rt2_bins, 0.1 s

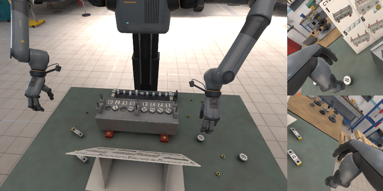R 473 -458 186, 1 1 -100, 99 -17 1, 61, tips 16 8 124, 27 85 125, 6 85 125, -13 40 66. L 498 318 139, -1 0 -100, -100 0 1, 60, tips 16 -8 124, 27 -85 125, 6 -85 125, -13 -40 66. Base. Camera 917 85 704, -72 -8 -69, -9 100 -2

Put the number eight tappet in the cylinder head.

0 128 128 128 128 128 128 94 128 128 128 128 128 128 128 128 128 128 128 128 128 131 112 128 128 128 95 128 128 128 128 128 128 128 128 128 128 128 128 128 128 128
